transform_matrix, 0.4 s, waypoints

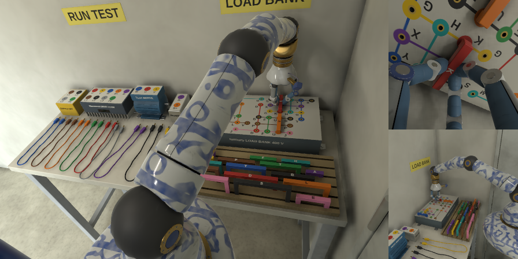R 656 -183 66, -1 1 -100, -4 100 1, 4, tips 0 -15 145, 3 6 145, -6 6 142. Base. Camera -96 -185 645, 68 31 -67, 27 -95 -17
matrix: -0.999 -0.038 -0.011 0.656 -0.038 0.999 0.014 -0.183 0.010 0.014 -1.000 0.066; gripper: 0.004; thumb: 0.000 -0.015 0.145; index: 0.003 0.006 0.145; middle: -0.006 0.006 0.142
base: 0.000 0.000 0.000

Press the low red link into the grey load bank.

matrix: -0.999 -0.038 -0.014 0.656 -0.039 0.999 0.016 -0.183 0.013 0.017 -1.000 0.050; gripper: 0.045; thumb: -0.001 0.021 0.117; index: -0.033 -0.021 0.098; middle: 0.028 -0.016 0.104
